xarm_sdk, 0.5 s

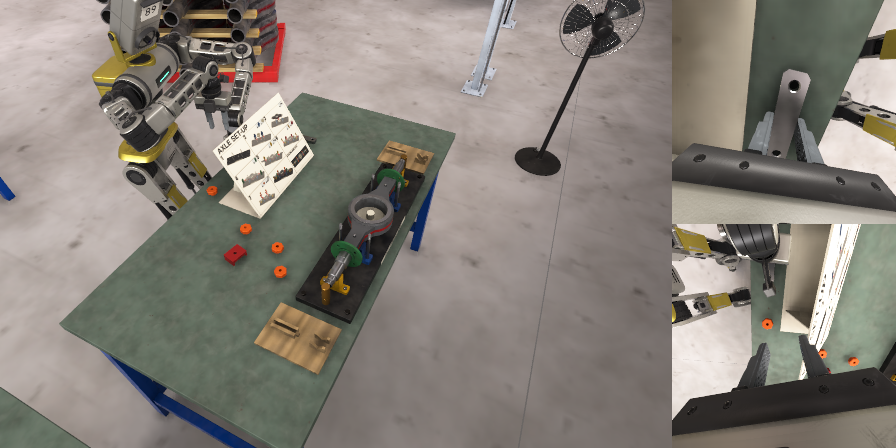R 375 -185 1116, 0 0 -100, 100 2 0, 41. L 364 -32 836, 0 0 -100, -95 31 0, 29. Base. Camera 940 -1326 1933, -9 67 -74, 99 14 1
right.set_servo_cartesian([374.6, -184.7, 1116.1, -179.9, 0.2, 91.2])
right.set_gripper_position(319)
left.set_servo_cartesian([364.2, -31.7, 835.8, -180.0, 0.0, -108.3])
left.set_gripper_position(227)
base.move(0.0, 0.0, 0.0)

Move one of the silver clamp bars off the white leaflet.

left.set_servo_cartesian([363.8, -29.7, 856.7, -180.0, 0.0, -106.8])
left.set_gripper_position(3)
